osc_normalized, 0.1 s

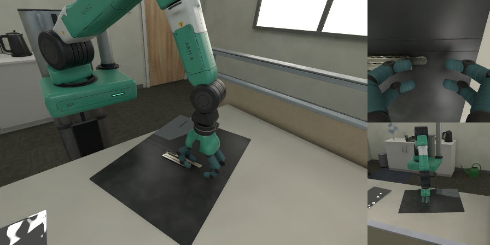R 491 214 21, -2 -1 -100, 94 34 -2, 49, tips 18 -33 131, 18 33 130, -18 31 130, -18 -31 130. Camera 788 -95 447, -67 54 -52, 61 79 3

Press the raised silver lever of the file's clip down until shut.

[0.013, 0.004, -0.019, 0.000, 0.000, 0.000, 0.24, 0.000, 0.000, -0.006, 0.000, 0.000, 0.000, 0.000, 0.000, 0.000, 0.000, 0.000, 0.000]
